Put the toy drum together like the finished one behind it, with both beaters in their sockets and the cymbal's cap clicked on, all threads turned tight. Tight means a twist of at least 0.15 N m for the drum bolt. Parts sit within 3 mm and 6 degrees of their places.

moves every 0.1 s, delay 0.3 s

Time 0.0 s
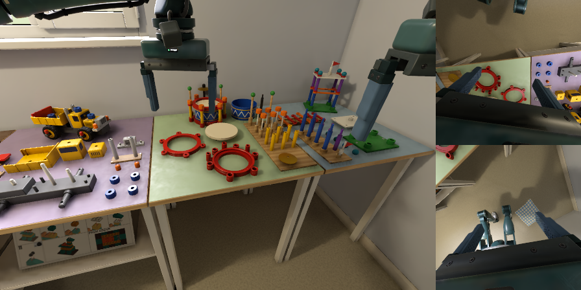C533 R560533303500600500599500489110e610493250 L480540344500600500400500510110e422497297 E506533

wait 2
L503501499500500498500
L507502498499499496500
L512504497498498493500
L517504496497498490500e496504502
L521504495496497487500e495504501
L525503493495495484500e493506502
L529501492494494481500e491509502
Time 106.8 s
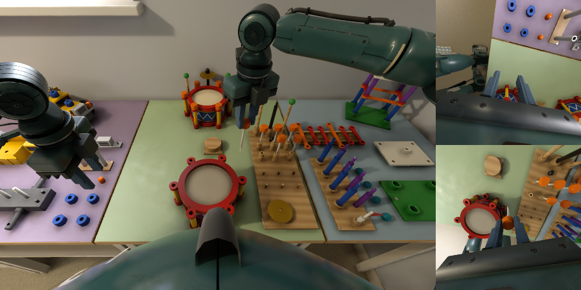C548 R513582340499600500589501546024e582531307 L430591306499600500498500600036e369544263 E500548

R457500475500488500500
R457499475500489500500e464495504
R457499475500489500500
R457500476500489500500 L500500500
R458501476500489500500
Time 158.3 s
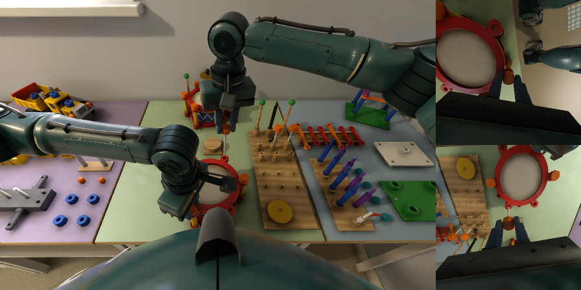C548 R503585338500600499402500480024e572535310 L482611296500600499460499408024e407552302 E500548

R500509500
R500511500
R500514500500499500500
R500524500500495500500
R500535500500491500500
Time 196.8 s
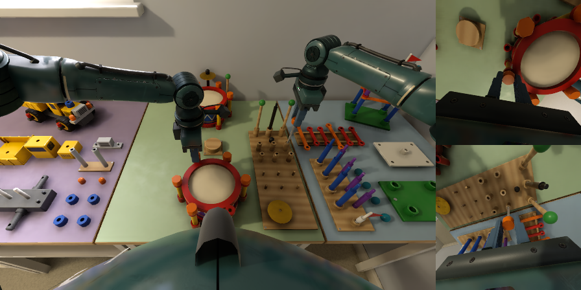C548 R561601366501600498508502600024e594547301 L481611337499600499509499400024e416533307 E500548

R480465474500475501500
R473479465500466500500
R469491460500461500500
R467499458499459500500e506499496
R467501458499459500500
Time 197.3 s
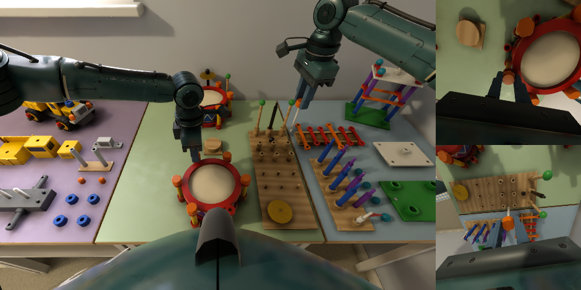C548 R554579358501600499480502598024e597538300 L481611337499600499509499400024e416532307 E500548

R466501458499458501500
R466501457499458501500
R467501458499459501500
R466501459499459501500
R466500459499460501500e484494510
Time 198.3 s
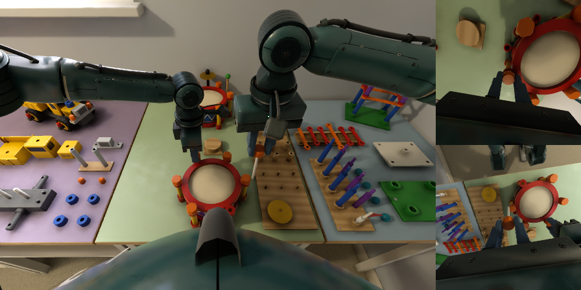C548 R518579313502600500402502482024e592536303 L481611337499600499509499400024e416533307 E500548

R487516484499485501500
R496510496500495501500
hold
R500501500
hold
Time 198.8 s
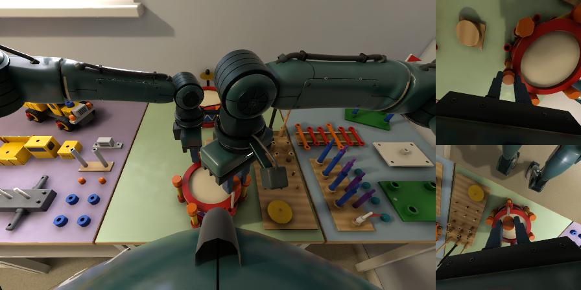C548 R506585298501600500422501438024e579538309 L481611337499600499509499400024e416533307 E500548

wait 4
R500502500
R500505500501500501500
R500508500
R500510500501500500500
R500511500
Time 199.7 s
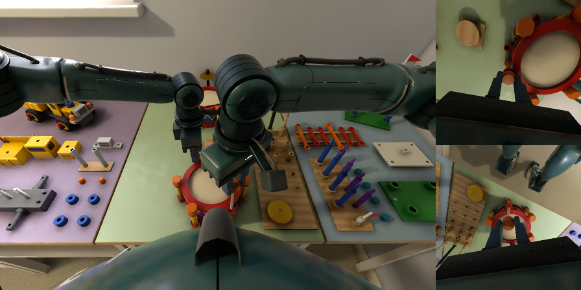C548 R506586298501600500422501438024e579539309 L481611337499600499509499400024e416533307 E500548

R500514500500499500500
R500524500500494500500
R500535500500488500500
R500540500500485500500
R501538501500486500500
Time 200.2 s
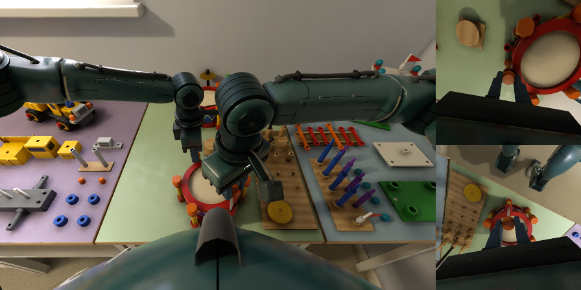C548 R506591298500600501422501437024e580542308 L481611337499600499509499400024e416533307 E500548

R501526500500491500500
R500512500
R500506500
R500506500
hold
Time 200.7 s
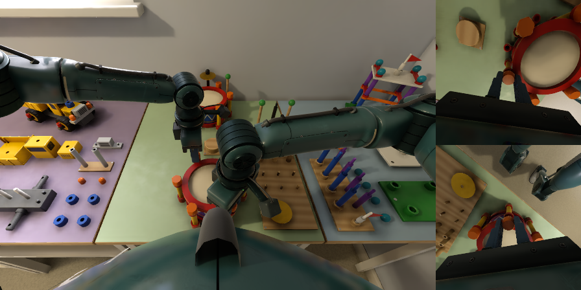C548 R506609298500600501438501422024e580552307 L481611337499600499509499400024e416533307 E500548

hold
R500504500500525500500
R500504500500550500500 L500500500500504500500
R500504500500560500500 L500500500500524500500
R500504500500560500500 L500500500500547500500e500501500
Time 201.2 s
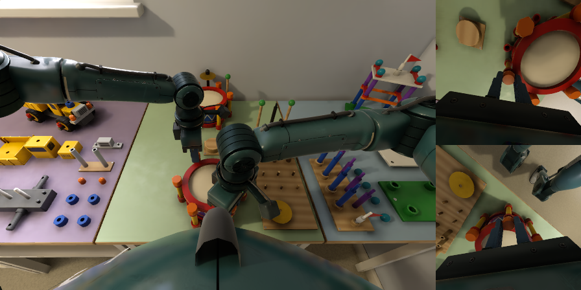C548 R506611298500600501435501424024e580553307 L481611337499600499509499400024e416533308 E500548

R500504500500561500500 L500500500500558500500
R500504501500561500500 L500500500500559500500e500501500
R500504501500562500500 L500500500500560500500
R500504501501561500500 L500500500500560500500e500501500
R500504501500561500500 L500500500500561500500
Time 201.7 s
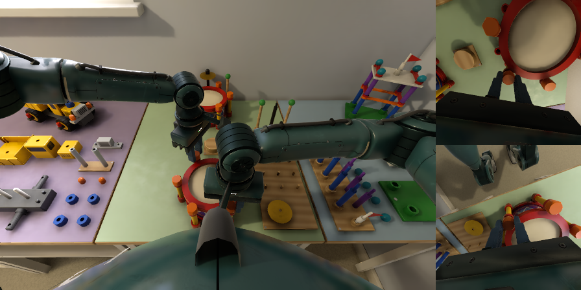C548 R506611298501600500402500522024e580558305 L481611337499600499444499417024e416533308 E500548

R500504501500561500500 L500500500500560500500e500500500
R500504501500561500500 L500500500500559500500
R501504500500560500500e501503498 L500500500500559500500
R501504500500560500500e502500499 L500500500500560500500
R501504500500562500500e502504498 L500500500500561500500
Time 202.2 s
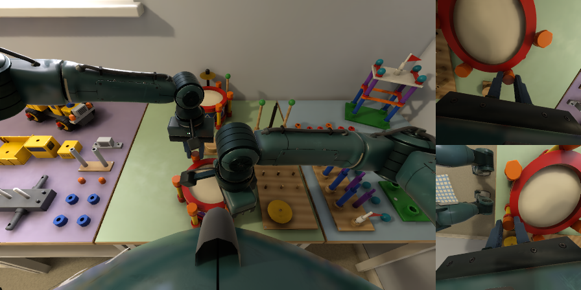C548 R506611298501600500489500599024e579568302 L481611337499600499403499526024e416534308 E500548

R501504500500561500500e502502499 L500500500500560500500
R501504500500561500500e501504498 L500500500500560500500
R501504500500560500500e502501499 L500500500500559500500
R501504500500561500500e502503498 L500500500500560500500
R501504499500562500500e501504497 L500500500500560500500
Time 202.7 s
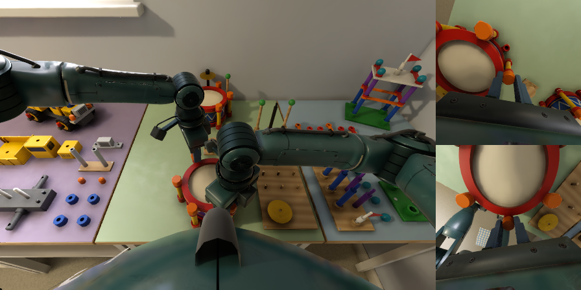C548 R506611299500600500577500563024e580567302 L481611337499600499470500595024e416535307 E500548

R501504499500561500500e501503498 L500500500500559500500
R501504499500561500500e501507497 L500500501500561500500
R500504499500557500500e500512495 L500500501500561500500
R500504499500536500500 L500500501500559500500
L500500500500556500500
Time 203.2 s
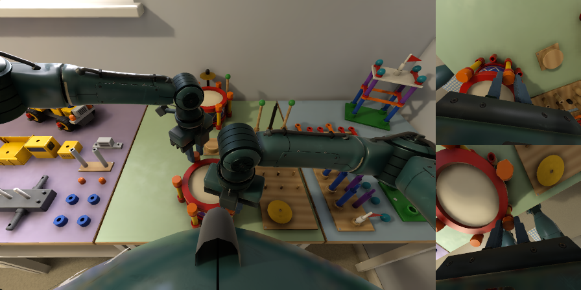C548 R506611299500600501590500457024e580568302 L481611337499600499572501569024e416535307 E500548

L500500500500535500500e500500500
hold
L500500500500502500500
hold
hold
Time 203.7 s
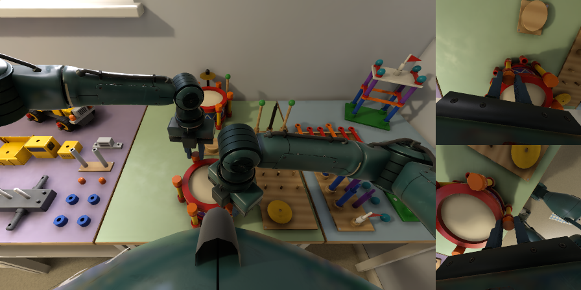C548 R506611299500600501565501424024e580571300 L481612337499600499599501490024e415537307 E500548

R500504499500495500512 L500500500500494500511
R500504499500486500500 L500500500500485500500
R500504499500469500500 L500500500500467500500e500499500
R500504499500453500500 L500500500500451500500
R500504499500445500500 L500500501500444500500e503496501
R500504499500444500500 L500501501499442500500
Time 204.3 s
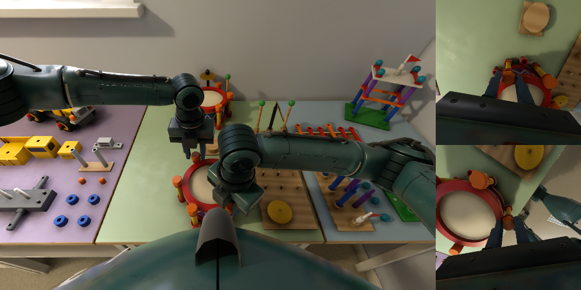C548 R506611299500600501572501430024e580570300 L481612337499600499600501499035e415537307 E500548

R501503500500443500500 L500500500499440500500
R500499501500444500500e501484505 L500500499500441500500
R500499500500444500500 L500500500500442500500
R500499500501444500500 L500501500500442500500e500499500
R500500500501444500500 L500501500500441500500
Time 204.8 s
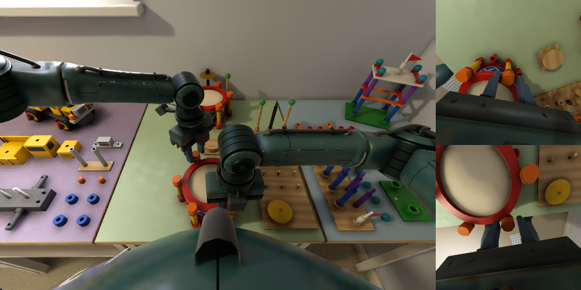C548 R506612298500600501598500520036e581564303 L481611337499600499553501585035e416535307 E500548

R500499500500445499500 L500500500500442500500e500498500
R500499500500444499500 L500500500500442500500
R500500500500444500500 L500500500500442500500e503497501
R500500500500444500500 L500500500500441500500
R500499500500445500500e499488503 L500499500500442500500
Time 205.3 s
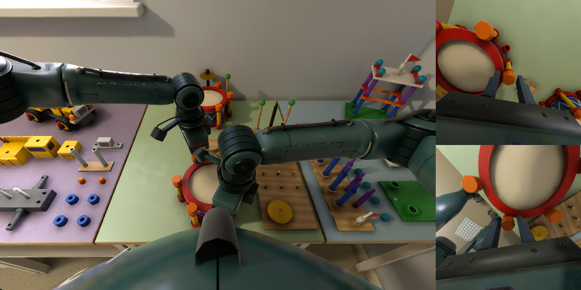C548 R507612298500600501532499595036e581557305 L481612337499600499449500586035e416535307 E500548

R500499500500444500500 L500500500500441500500
R500500500500445499500 L500501500500442500500e500499500
R500500500500444499500 L500500500500441500500
R500500500500444500500 L500500500500442500500e501495500
R500500500500443500500 L500501500500441500500
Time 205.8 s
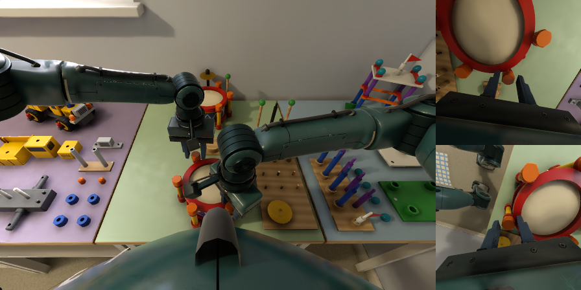C548 R507611298500600500435500576036e581551307 L481611337499600499400499495035e416535307 E500548

R500500500500443500500 L500500500500441500500
R500499500500445500500e499488502 L500500500500442500500e500498500
R500500500500448500500 L500500500500445500500
R500500501500467500500 L501499500500465500500
R500500500500487500500
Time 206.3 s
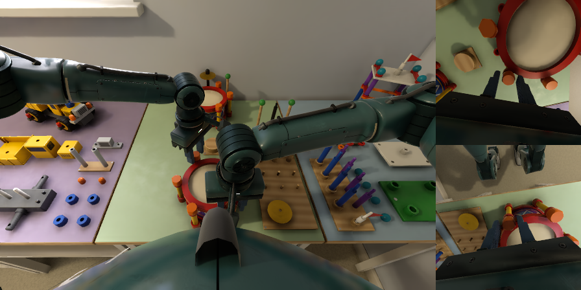C548 R506611298500600501402500481036e580546308 L481611337499600499458499409035e416534308 E500548

L500500500500498500500
hold
hold
hold
hold
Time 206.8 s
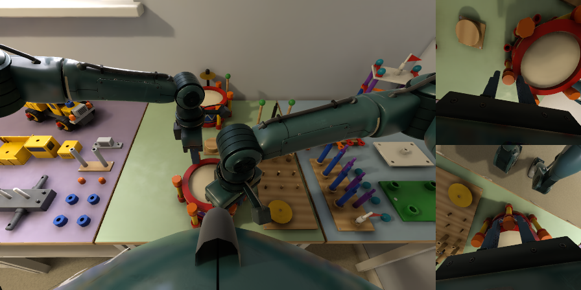C548 R506611298500600501423501436036e579543308 L481611337499600499510499401035e417533308 E500548

R500500500500500500482 L500500500500500500483
R500499500500504500500
R499499500500525500500 L500501500
R500500500500547500500 L500501500500504500500
R500500500500558500500 L499501500500525500500
R500500500500561500500 L499501500500547500500e500499500
R500500500500561500490 L499501500500558500490
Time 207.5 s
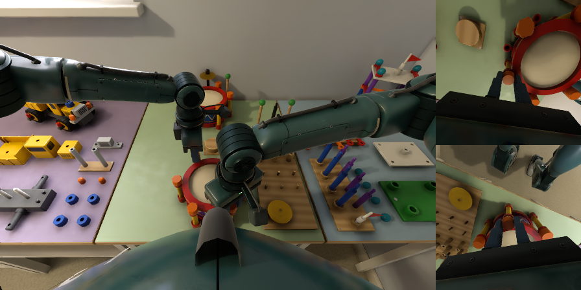C548 R506611298500600501414501449024e579544308 L481611337499600499510499401024e417533308 E500548

R500500500500559501500 L500501500500560500500
R500500500500559501500 L500501500500560500500e500502500
R500500500500559501500e501507498 L500501500500559499500
R500500500500560500500 L500501500500559500500
R500500500501560500500 L500501500500560500500
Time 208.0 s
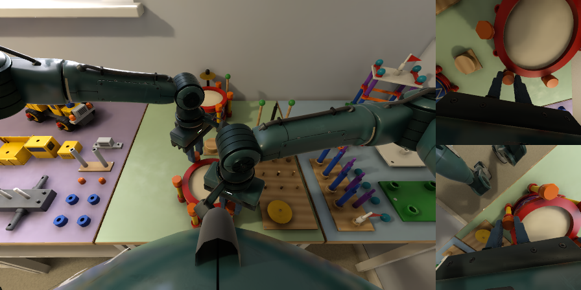C548 R506611298500600500415500553024e580550307 L481612337499600499435498424024e416534308 E500548

R500500500501559501500 L500501500500560500500e500501500
R500500500500560500500 L500501500500560500500
R500500500500560500500 L500501500500560500500
R500500500501560500500 L500501500500560500500e500502500
R500500500500561500500 L500501500500561500500
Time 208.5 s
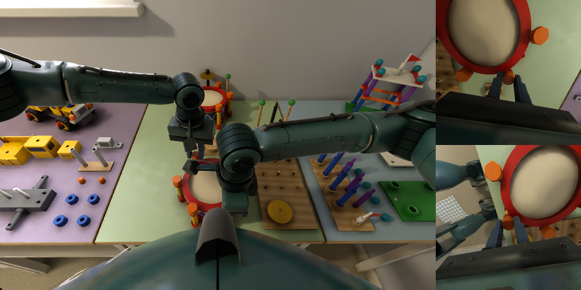C548 R506611298500600500510500599024e580555306 L481611337499600499403499525024e416534307 E500548

R500500500500560500500e500509497 L500501500500560500500e500500500
R500500500501560500500 L500501500500560500500
R500500500501555500500 L500501500500559500500
R500500500500535500500 L500501500500560500500e500502500
R500500500500513500500 L500501500500556500500
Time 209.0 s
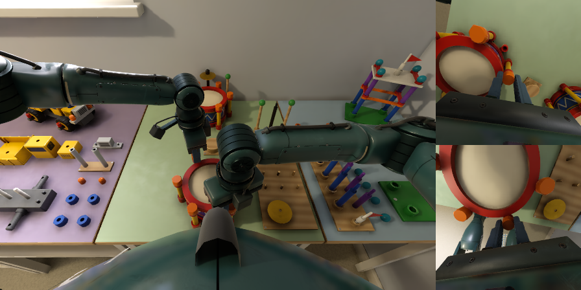C548 R506611298500600500594500534024e580561304 L481612337499600499480500598024e416535307 E500548

L500501500500536500500
hold
L499501500500502500500
hold
hold
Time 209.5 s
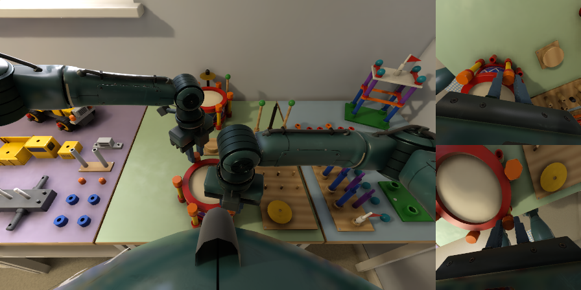C548 R506612298500600500598500481024e580565303 L481612337499600499569501572024e416537307 E500548

R500500500500494500512 L500501500500494500512
R500500500500485500500 L500501500500485500500e501496500
R500500500500468500500 L500501500500467500500
R500500500500453500500 L500499500500450500500
R500500500500445500500 L500499500500443500500
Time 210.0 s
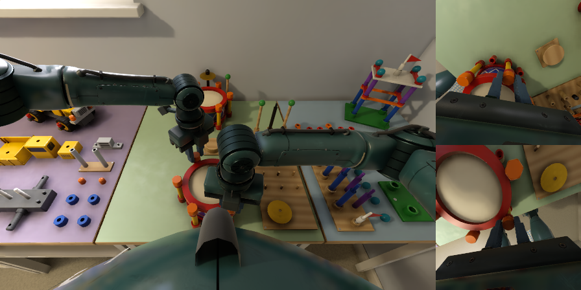C548 R506612298500600500599500485029e580565303 L481612337499600499569501573024e415537307 E500548

R500500500500443500500 L500500500500442500500e500498500
R500500500500443500500 L500500500500441500500
R500500500500444500500 L500500500500441500500e500498500
R500500500500443500500 L500500500500441500500
R500500500500443500500 L500500501500442500500e500499500
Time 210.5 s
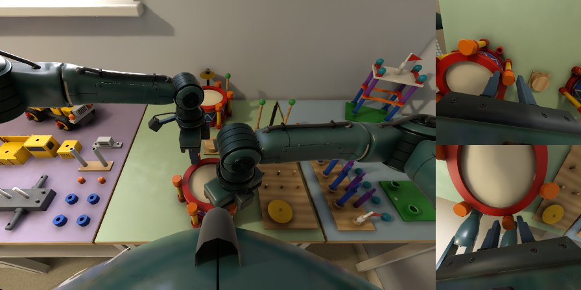C548 R506611298500600500578500563036e581560305 L481612337499600499490501599036e416535307 E500548

R500500500500443500500 L500500500500442500500
R500500500500443500500 L500500500500441500500e501496500
R500500500501444500500e498486504 L500500500500442500500
R500500500500443500500 L500500500500442500500
R500499501500444500500 L500500500500442499500
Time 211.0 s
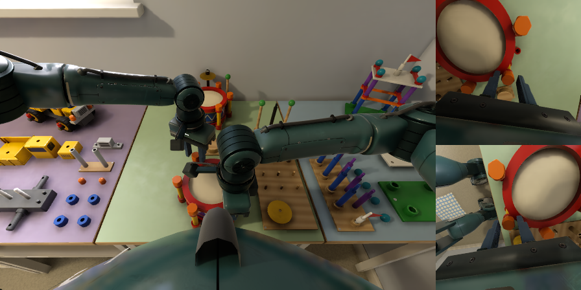C548 R506612298500600500483500599036e581554306 L481612337499600499407499537036e416536307 E500548

R500500500500443500500 L500500500500441500500e500499500
R500500500500443500500 L500500500500442500500
R500500500500443500500 L500500500500442500500
R500500500500443499500 L500500499500441500500e501496500
R500500500500444500500 L500500500500445500500
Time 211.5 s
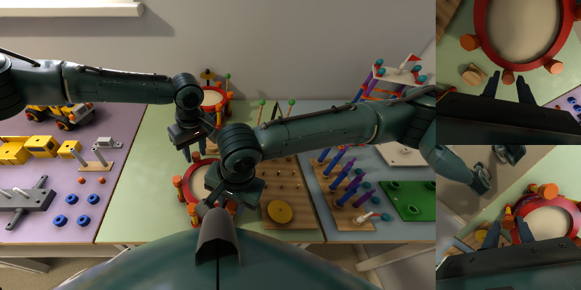C548 R506611298500600500406500534036e580548308 L481612337499600499424499435036e416534307 E500548

R500500500500444500500 L501500500500466500500
R500500500500444500500 L500500500500488500500
R500500500500444500500e498490501
R500500500500447500500
R500500500500466500500
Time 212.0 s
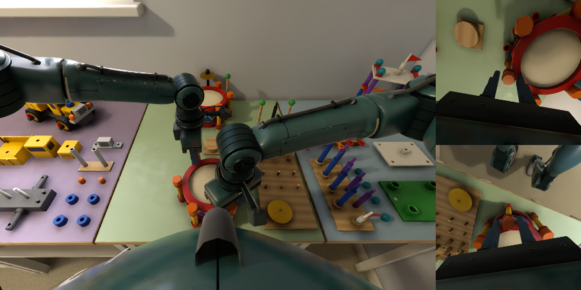C548 R506611298500600500425500434036e579544308 L481612337499600499509499400036e417533308 E500548

hold
hold
hold
R500500500500500500482 L500500500500500500482
hold
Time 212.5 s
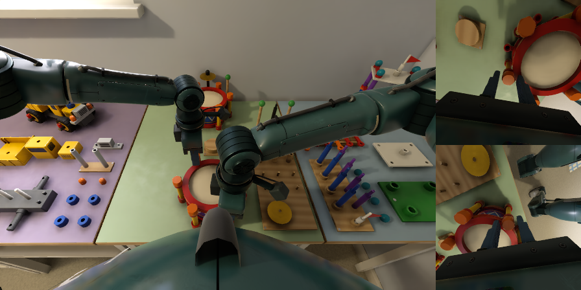C548 R506612298500600500486500401036e578541309 L481613337499600499510499401036e417534308 E500548

hold
hold
hold
hold
R500500500500514500490
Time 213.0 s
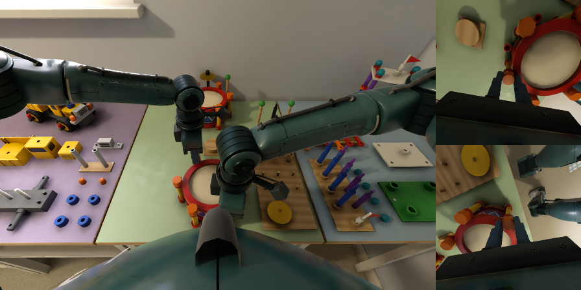C548 R506612298500600500486500401024e578541309 L481613337499600499510499401025e417534308 E500548

R500500500500537500500 L500500500500500500490
R500500500500553500500
R500500500500559500500e501507499
R500500500500559500500 L500500500500513500500
R500500500501560500500 L500501500500537500500
R500500500501560500500 L500501500500554500500
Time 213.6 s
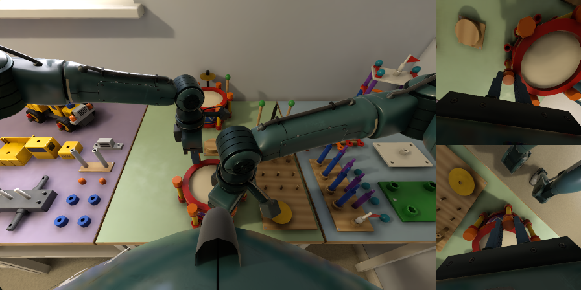C548 R506612298500600500434500425024e579544308 L481613337499600499510499401024e417534308 E500548

R500500500500560500500e502508499 L500501500500559500500e500501500
R500500500500560500500 L500501500500560500500
R500500500500560500500 L500501500500560500500
R500500500500561500500 L500501500500561500500e500500500
R500500500501560500500 L500501499500560500500
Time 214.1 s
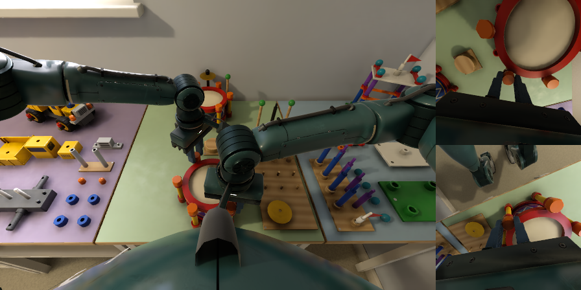C548 R506612298500600500403500526024e580547308 L481612337499600499436499423024e416534308 E500548

R500500500501560500500 L500501499500560500500
R500500500500559500500 L500501500500559500500
R500500500500560501500e501506498 L500501500500560500500e500500500
R500500500501560501500 L500501500500560500500
R500500500501560500500 L500501500500561500500
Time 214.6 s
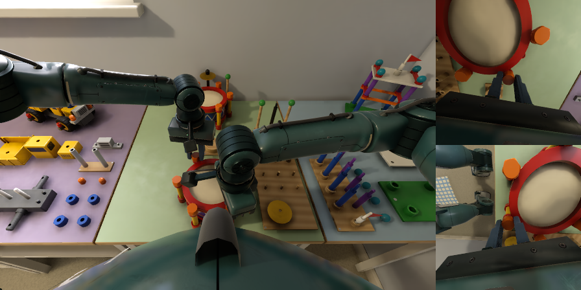C548 R506612298501600500481500598024e580553306 L481612337499600499403499524024e416535307 E500548

R500500500500560500500e500507498 L500501500500560500500e500501500
R500500500500547500500e500513496 L500501500500560500500
R500500500500523500500 L500501500500560500500
L500501500500546500500
L499501500500522500500
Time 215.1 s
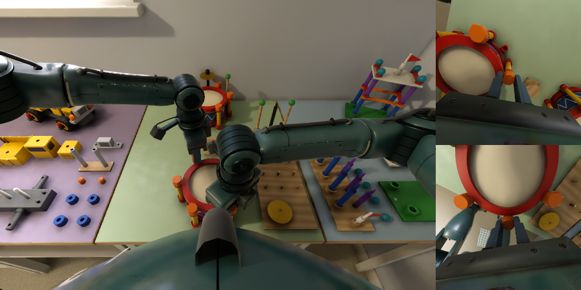C548 R506612298500600500579500562024e581558305 L481612337499600499480501598024e416536307 E500548

L499501500500506500500
hold
hold
R500500500500494500512 L500501500500494500511
R500500500500486500500 L500501500500485500500
